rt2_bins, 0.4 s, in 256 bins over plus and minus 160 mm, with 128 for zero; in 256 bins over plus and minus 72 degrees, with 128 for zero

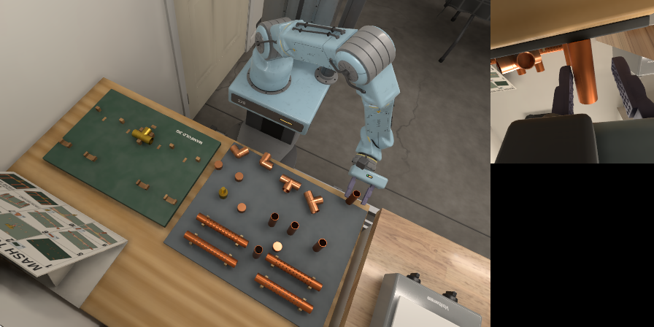R 383 415 42, 90 1 -43, -1 100 0, 40. Base. Camera 873 254 883, -45 -17 -88, -46 89 7

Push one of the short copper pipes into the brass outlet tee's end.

0 128 128 128 128 128 128 254 128 128 128
